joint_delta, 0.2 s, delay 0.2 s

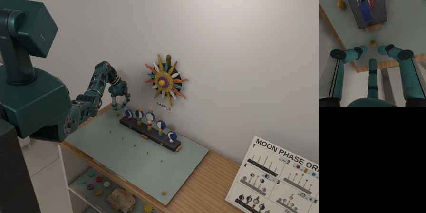R joints -25 57 49 -38 -92 -112, 642 185 84, 0 0 -100, -65 76 0, 25, tips 0 -21 153, 18 10 152, -18 11 152. Torso joints 616. Base. Camera -302 -552 952, 72 37 -58, 50 -86 8

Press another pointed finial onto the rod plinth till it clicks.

R500502508500492494501t500500500i500499500m500500500 T479 B500500500
